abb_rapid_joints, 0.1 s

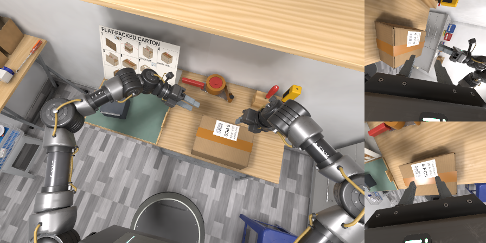R joints 119 31 -121 90 -58 25 -22, 610 -227 259, 13 23 -96, -8 -97 -25, 50. L joints 93 24 -96 74 -30 40 -20, 630 -4 281, -7 -88 -47, -3 -47 88, 50. Torso joints 755. Base. Camera 290 -35 1046, 33 7 -94, 23 -97 1
T_ROB_R: MoveAbsJ [118.8,30.7,-121.1,89.7,-57.6,25.0,-21.8], vmax, fine, tool0;
T_ROB_R: g_MoveTo 50.0;
T_ROB_L: MoveAbsJ [93.2,23.8,-96.4,74.1,-29.9,40.3,-20.0], vmax, fine, tool0;
T_ROB_L: g_MoveTo 50.0;
Set_torso [755.2];
Set_base [0.0,0.0,0.0];

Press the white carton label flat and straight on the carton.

T_ROB_R: MoveAbsJ [118.8,30.5,-121.2,89.2,-57.7,25.5,-22.1], vmax, fine, tool0;
T_ROB_L: MoveAbsJ [93.2,23.7,-96.4,74.0,-29.9,40.3,-20.1], vmax, fine, tool0;
